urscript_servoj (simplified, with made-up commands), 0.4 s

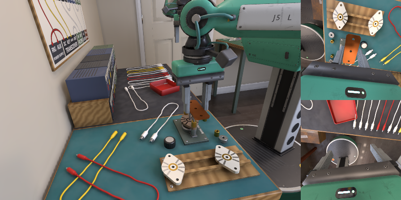R joints 109 56 -89 124 -71 98 -110, 445 -232 219, 0 0 -100, 0 -100 0, 110. L joints 96 30 -92 76 94 -93 119, 698 183 134, -1 1 -100, 96 -29 -1, 38. Torso joints 492. Base. Camera 956 490 359, -35 -82 -46, -90 43 -7
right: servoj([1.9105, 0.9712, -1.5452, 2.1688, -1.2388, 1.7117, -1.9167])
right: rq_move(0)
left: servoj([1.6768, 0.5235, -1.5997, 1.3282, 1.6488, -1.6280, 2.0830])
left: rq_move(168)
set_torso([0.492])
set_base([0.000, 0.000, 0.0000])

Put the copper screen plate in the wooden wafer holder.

right: servoj([1.9110, 0.9714, -1.5449, 2.1697, -1.2385, 1.7120, -1.9162])
left: servoj([1.5724, 0.5709, -1.6168, 1.2206, 1.5763, -1.5334, 1.9276])
left: rq_move(193)
